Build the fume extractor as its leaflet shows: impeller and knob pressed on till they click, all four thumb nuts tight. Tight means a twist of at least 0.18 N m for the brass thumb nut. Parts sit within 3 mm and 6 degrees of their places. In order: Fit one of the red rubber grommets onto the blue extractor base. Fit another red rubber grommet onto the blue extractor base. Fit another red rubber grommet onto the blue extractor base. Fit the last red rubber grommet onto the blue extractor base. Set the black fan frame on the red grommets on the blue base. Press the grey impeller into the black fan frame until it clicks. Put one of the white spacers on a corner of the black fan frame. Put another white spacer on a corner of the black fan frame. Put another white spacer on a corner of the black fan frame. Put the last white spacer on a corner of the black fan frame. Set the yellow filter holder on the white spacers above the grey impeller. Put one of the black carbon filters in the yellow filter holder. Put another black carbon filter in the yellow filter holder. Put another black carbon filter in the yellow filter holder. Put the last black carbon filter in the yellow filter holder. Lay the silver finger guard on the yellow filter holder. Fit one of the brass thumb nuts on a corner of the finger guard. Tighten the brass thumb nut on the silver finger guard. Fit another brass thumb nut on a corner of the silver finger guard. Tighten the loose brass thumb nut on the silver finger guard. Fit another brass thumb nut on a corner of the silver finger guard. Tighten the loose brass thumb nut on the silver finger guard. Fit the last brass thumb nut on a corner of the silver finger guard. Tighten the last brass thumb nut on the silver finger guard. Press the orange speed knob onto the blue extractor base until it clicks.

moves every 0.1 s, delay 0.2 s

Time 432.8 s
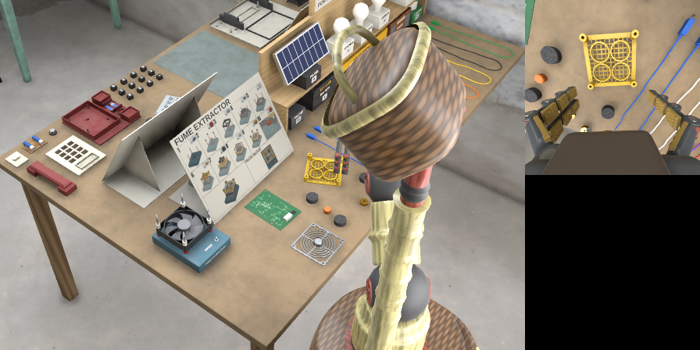C545 R565863640500600499517501599132e570739550

hold
hold
R499498499
R498497498
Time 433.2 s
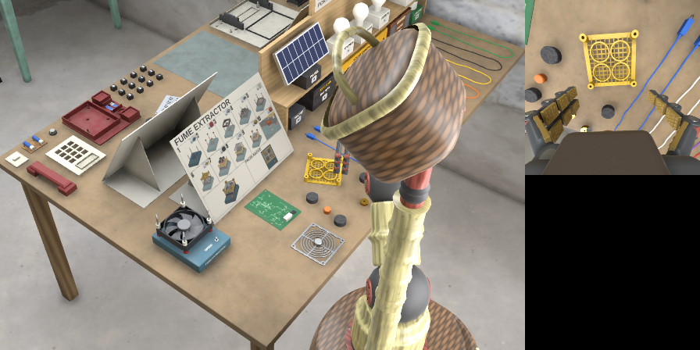C545 R565863640500600500517500599132e569739550

hold
hold
hold
R499508499500499500500
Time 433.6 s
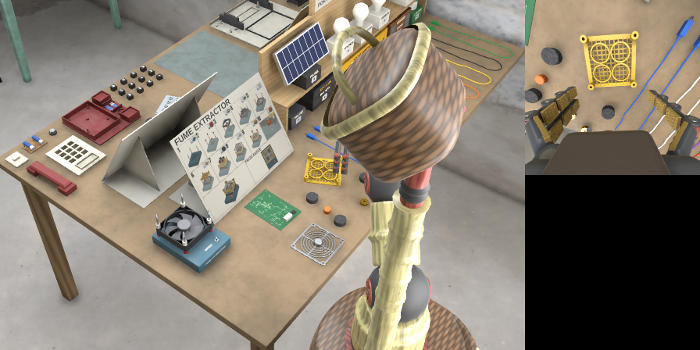C545 R565862640500600500517500599132e569739549

R498519499500498500500
R498527498
R499526499
R500519498
